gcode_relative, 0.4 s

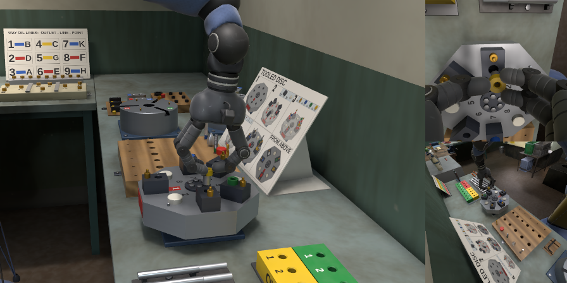R 396 -887 970, -10 7 -99, -88 46 12, 11, tips 0 -18 158, 15 14 160, -15 17 161. Camera -167 -1609 1356, 59 74 -33, 79 -61 3

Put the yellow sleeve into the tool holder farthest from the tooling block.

G91 G1 X-0.5 Y-2.8 Z-3.2 A-0.1 B-0.1 C-0.5 S0.0
M100 (thumb) 0.0 -2.5 0.8
M100 (index) 0.0 2.3 0.6
M100 (middle) 0.0 1.9 0.8
